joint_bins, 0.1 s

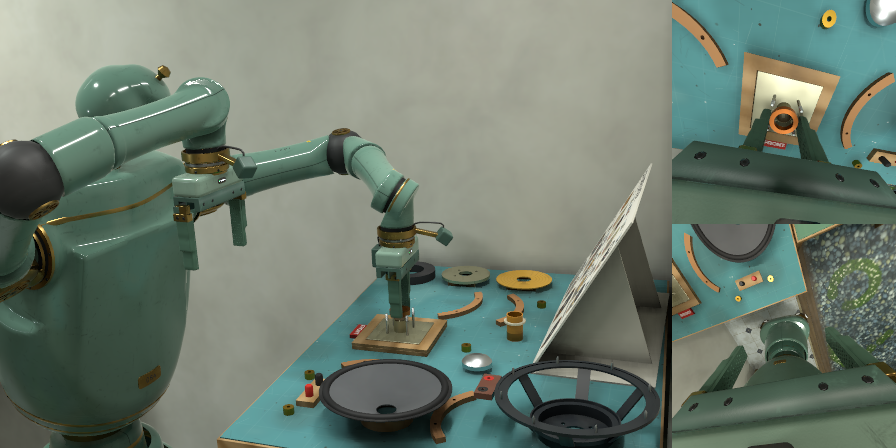R joints 140 27 -89 111 -94 116 -134, 405 -76 264, 0 0 -100, 0 -100 0, 110. L joints 117 50 -105 101 127 -100 87, 541 265 62, 0 0 -100, 12 -99 0, 37. Torso joints 189. Base. Camera 1145 -1004 616, -48 84 -27, 88 48 -7

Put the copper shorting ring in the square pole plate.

128 128 128 128 128 128 128 255 126 128 128 128 126 130 127 72 128 128 128 128
